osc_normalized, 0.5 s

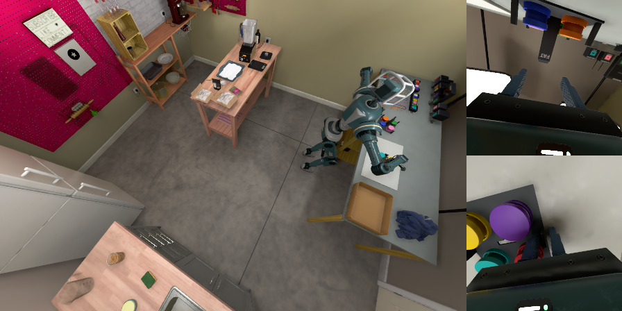R 369 -344 26, 1 0 -100, -33 -94 -1, 22. L 359 265 118, 91 -40 1, 40 91 -2, 68. Base. Camera -783 -1209 1476, -15 39 -91, 96 28 -4

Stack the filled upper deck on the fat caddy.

[0.000, 0.000, -0.001, 0.000, 0.001, -0.013, 1.00, 0.000, 0.000, 0.000, 0.000, 0.000, 0.000, -0.23, 0.000, 0.000, 0.000]
